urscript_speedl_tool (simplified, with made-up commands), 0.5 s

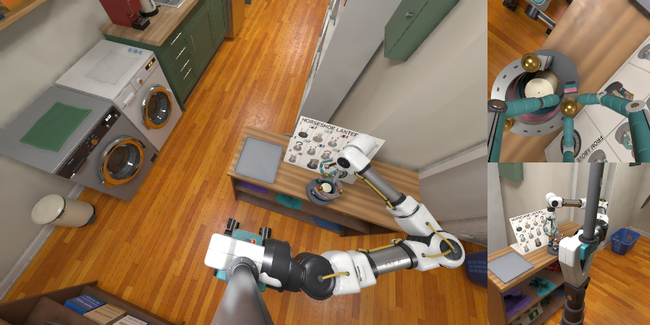R 424 863 325, 0 100 0, 20 0 98, 31, tips 0 -22 200, 19 10 200, -19 11 200. Base. Camera 1011, -1 91 42, 100 1 0

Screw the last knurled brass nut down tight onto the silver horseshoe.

speedl(in_tool([0.001, 0.002, 0.001, 0.01, 0.00, -2.16]), a=5)
rq_move(211)
set_thumb([0.000, 0.000, 0.000])
set_index([0.000, 0.000, 0.000])
set_middle([0.000, 0.000, 0.000])
set_base([0.000, 0.000, 0.000])
